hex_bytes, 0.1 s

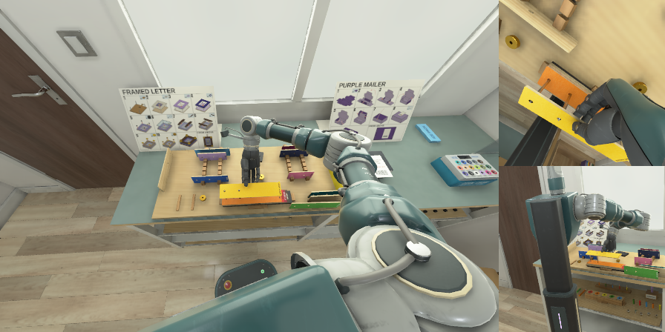R -14 574 302, -1 23 -97, -6 97 23, 0, tips 15 39 124, 22 53 126, 4 54 125, -13 53 121, -28 50 109. Base. Head -18 56. Camera 1465, 0 83 56, 100 0 0

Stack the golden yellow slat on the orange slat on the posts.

8008097FE800800800FFF800800800800800800800800800800800800800800800800800800800800
